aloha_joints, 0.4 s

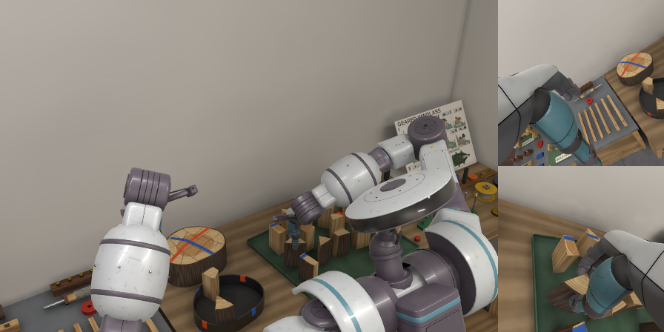R joints 134 38 -119 125 58 -86 121, 648 -120 127, 2 -2 -100, 87 -49 2, 38, tips 22 29 153, 30 86 154, 5 88 154. L joints 106 94 -30 122 100 -100 31, 434 476 515, 0 0 -100, -100 0 0, 119, tips 21 14 152, 30 -130 154, 6 -130 154. Torso joints 459. Base. Camera -606 812 1368, 73 -44 -52, -52 -85 -1
[1.855, 1.637, -0.525, 2.135, 1.745, -1.753, 0.540, 1.00, 0.021, 0.014, 0.152, 0.030, -0.130, 0.154, 0.006, -0.130, 0.154, 2.334, 0.662, -2.071, 2.188, 1.004, -1.503, 2.110, 0.32, 0.022, 0.029, 0.153, 0.030, 0.086, 0.154, 0.005, 0.088, 0.154, 0.459, 0.000, 0.000, 0.000]

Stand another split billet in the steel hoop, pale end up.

[1.856, 1.631, -0.522, 2.134, 1.742, -1.758, 0.542, 1.00, 0.021, 0.014, 0.152, 0.030, -0.130, 0.154, 0.006, -0.130, 0.154, 2.461, 0.698, -1.996, 2.197, 1.141, -1.503, 1.939, 0.19, 0.023, 0.045, 0.150, 0.030, 0.078, 0.152, 0.006, 0.081, 0.152, 0.459, 0.000, 0.000, 0.000]
